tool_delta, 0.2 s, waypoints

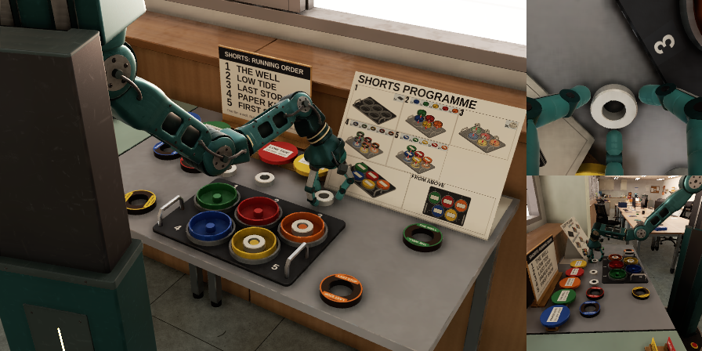R 127 931 1401, 0 100 0, -99 0 15, 57, tips 0 -36 152, 32 19 152, -32 18 153. Base. Camera 954, -1 53 85, 100 2 0

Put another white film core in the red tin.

R500500504500500500474t500512500i490494500m511494500 B500500500
